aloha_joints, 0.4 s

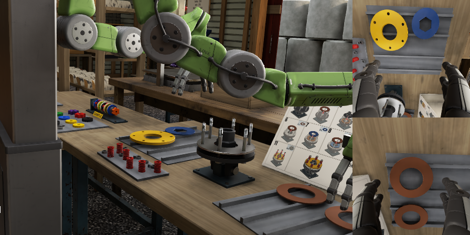R joints 26 17 38 37 143 114 -67, 546 -426 896, 0 0 -100, -100 -5 0, 126, tips 18 -74 147, 18 74 146, -18 74 146, -18 -74 147. L joints 9 -9 79 42 121 147 -60, 519 264 1034, 0 0 -100, 99 14 0, 126, tips 18 74 147, 18 -74 147, -18 -74 146, -18 75 147. Torso joints 807. Base. Camera -261 -940 1250, 50 84 -22, 87 -50 6
[0.152, -0.154, 1.378, 0.738, 2.109, 2.564, -1.047, 1.00, 0.018, 0.074, 0.147, 0.018, -0.074, 0.147, -0.018, -0.074, 0.146, -0.018, 0.075, 0.147, 0.458, 0.305, 0.669, 0.651, 2.490, 1.984, -1.161, 1.00, 0.018, -0.074, 0.147, 0.018, 0.074, 0.146, -0.018, 0.074, 0.146, -0.018, -0.074, 0.147, 0.807, 0.000, 0.000, 0.000]

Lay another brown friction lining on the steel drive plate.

[0.152, -0.152, 1.376, 0.737, 2.109, 2.564, -1.046, 1.00, 0.018, 0.074, 0.147, 0.018, -0.074, 0.146, -0.018, -0.075, 0.147, -0.018, 0.075, 0.147, 0.459, 0.326, 0.619, 0.643, 2.519, 1.928, -1.134, 1.00, 0.018, -0.073, 0.147, 0.018, 0.074, 0.147, -0.018, 0.075, 0.146, -0.018, -0.074, 0.147, 0.807, 0.000, 0.000, 0.000]
